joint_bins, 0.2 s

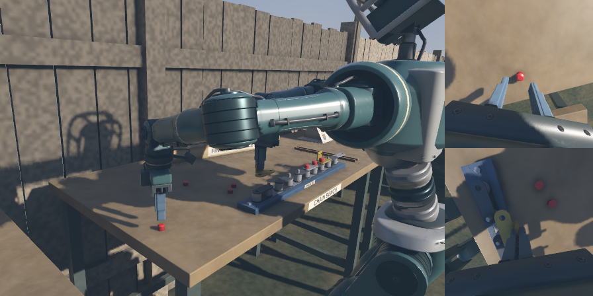R joints 87 4 -94 90 -92 86 -4, 397 68 99, -1 0 -100, 100 0 -1, 3. L joints 83 76 -97 93 -92 76 -103, 427 457 51, 0 0 -100, -86 50 0, 40. Torso joints 419. Base. Camera -188 912 417, 65 -72 -25, -74 -67 3

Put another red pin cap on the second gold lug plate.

128 129 127 138 127 128 137 0 124 128 127 127 127 123 128 92 128 128 128 128
